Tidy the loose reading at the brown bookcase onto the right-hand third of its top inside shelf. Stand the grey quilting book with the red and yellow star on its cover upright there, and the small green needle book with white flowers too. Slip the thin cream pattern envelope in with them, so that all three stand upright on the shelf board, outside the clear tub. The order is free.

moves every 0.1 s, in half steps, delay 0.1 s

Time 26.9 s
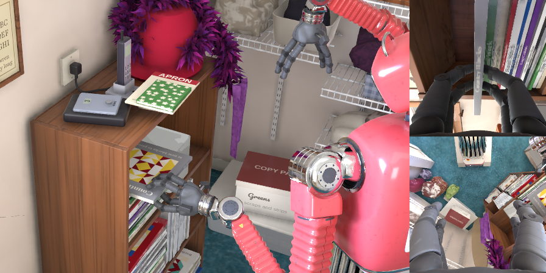C532 R583694665500600500407500463126t518426647i518574647m482574647r482426647e657671671 L481766611408500540500600500009t518513647i518488647m482487647r482513646e579786521

Lt500487494i500520490m500518491r500482492
Lt500473486i500537477m500535478r500465478
Lt500466478i500546464m500545465r500455465
Lm500544466r500456466
L507490497505500507500t500468479i500545465r500457467
L518476495513498517500e546502514
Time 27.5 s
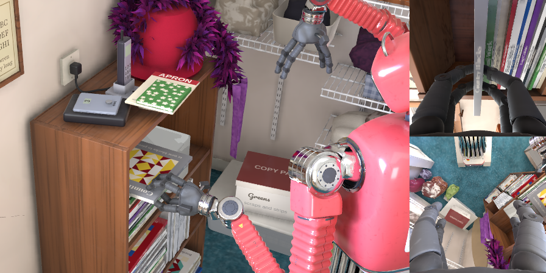C532 R583694665500600500407500463126t518426647i518574647m482574647r482426647e657671671 L481766611408500540500600501005t518511645i518490645m482490645r482511645e578786521

L538462498517500521500e567500519
L561454502517506521500e579496517
L576454509515508516500i500546463r500460471e579490510
L585456515513508512500e566484500
L590464521510506509500e534484483
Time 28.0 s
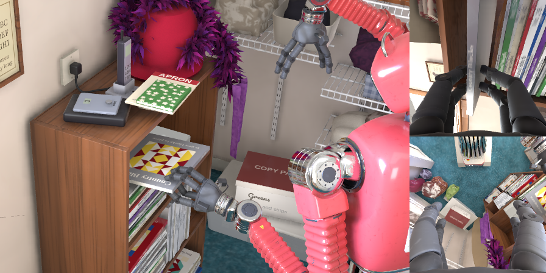C532 R583694665500600500407500463126t518426647i518574647m482574647r482426647e656671671 L496757612411481542485598512005t518510644i518489647m482488647r482509644e595785524

L593476531t500470481i500547461m500546463r500461472e507490474
L595486536501500504500e502494484
L597490540e500498496
L597494540498500501500e496502501
L595494541498500501500e486508509
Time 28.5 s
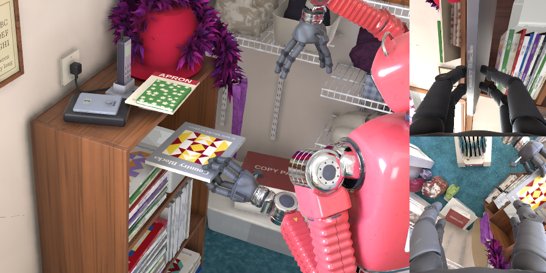C532 R583694666500600500407500463126t518426647i518574647m482574647r482426647e656671671 L522753621412479543483598513005t518510644i518489647m482488647r482509644e602782521

L587494544493498503500e484512521
L569496546481496507500e481516533
L552498546472496511500e475520540
L534500545469496514500i500547460m500546462r500461473e477518541
L525500542467496515500e477516541
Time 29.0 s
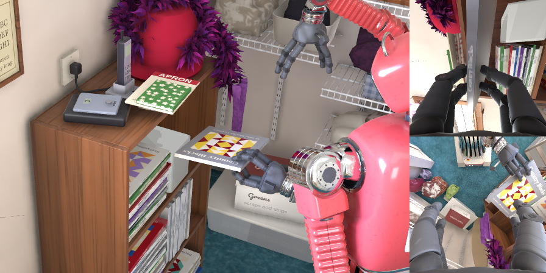C532 R583694666500600500407500463126t518426647i518574647m482574647r482426647e656671671 L541754633412483544478597495005t518510644i518489647m482488647r482509644e600785527

L521500539468494512500e482512541
L521500539466494513500e478512543
L521498539468496512500e482510543
L521500537468496512500e479512545
L521498537468494512500t501471482i500548460m500547461r500462474e481510546
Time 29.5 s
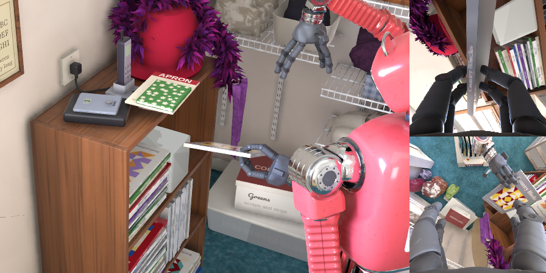C532 R583694666500600500407500463126t518426647i518574647m482574647r482426647e657671671 L546755644411488545469587463005t518510644i518489647m482488647r482509644e596788539

L521498537469494514500e477506547
L521498537469496514500e482504548
L521500537468496512500e476504550
L521498539468496512500e468504555
L519498540468496512500e474500555
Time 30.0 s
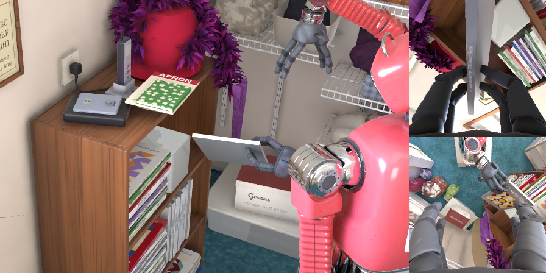C532 R583694666500600500407500463126t518426647i518574647m482574647r482426647e656671671 L552756655410492543463567436005t519510644i518489647m482488647r482509644e591790552

L521500539466494513500e477496556
L521500539466494513500e469494559
L521498537469496514500i500548458m500547460r500462474e470494556
L521498537469496514500e478490555
L521500539466494513500e476486561
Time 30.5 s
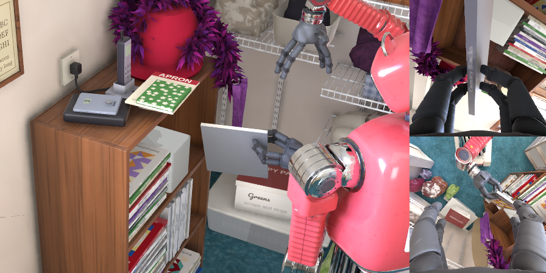C532 R583694666500600500407500463126t518426647i518574647m482574647r482426647e657671671 L557758666409496541460538416005t519509644i518489646m482488647r482509644e584789568

L515500546468496512500e468480568
L505502558473496513500e477478569
L497502559480498510500
L493500550488500507500
L495498532
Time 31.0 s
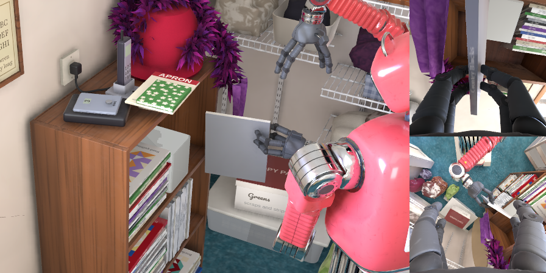C532 R583694666500600500407500463126t518426647i518574647m482574647r482426647e656671671 L559760680408497538462511408004t519510644i518489646m482489646r482510645e580784585

hold
L500496500
hold
hold
L481494505501502504500
L459494516
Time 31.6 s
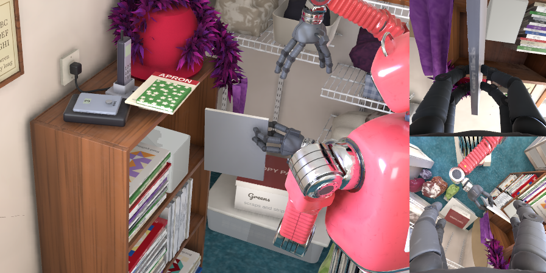C532 R583694666500600500407500463126t518426647i518574647m482574647r482426647e656671671 L558760683408498539461510408004t519510644i518489646m482489646r482510645e580782588

L437494524501504504500t499471483i500547460r500460473
L422496530501506504500
L412494532502506506500
L410494534
L410494534501504504500
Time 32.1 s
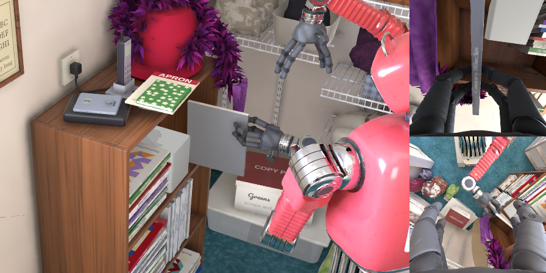C532 R583694666500600500407500463126t518426647i518574647m482574647r482426647e656671671 L541760690409496542458510410005t518511645i518490646m482490646r482511646e569781589

L416496532501506504500t500470481m500544462r500459472
L417498530
L416498528
L421500528
L425498527
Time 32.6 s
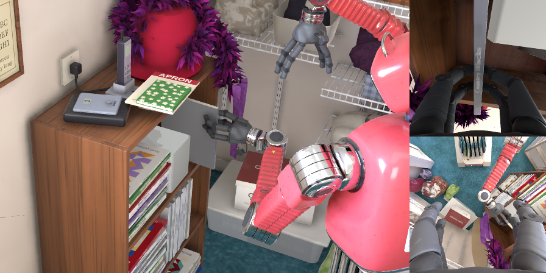C532 R583694666500600500407500463126t518426647i518574647m482574647r482426647e657671671 L517760700411495545455509411005t519511645i518490645m482490646r482511646e557777593

L428498523e462476517
L433498521e463476516
L449498517
L468496510
L486496503503502501500
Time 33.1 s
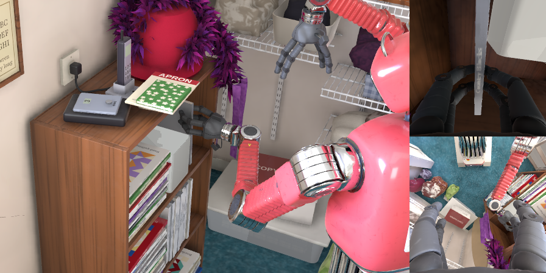C532 R583694666500600500407500463126t518426647i518574647m482574647r482426647e657671671 L498762706411494545455509411005t519511645i518491645m482490645r482511646e548771598

L496494500t500469481i500545462m500543463r500458470
hold
hold
hold
hold
hold
